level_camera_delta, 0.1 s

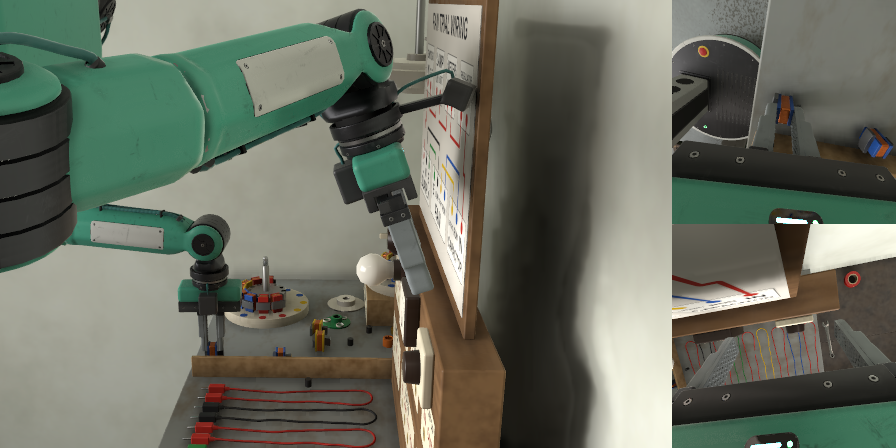R 79 244 679, 35 94 0, -1 0 -100, 110. L -226 614 1225, 0 100 0, 100 0 5, 17. Base. Camera 653, 0 30 96, 100 -1 0

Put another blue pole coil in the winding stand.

R500500500 L504487506500505500490 B500500500
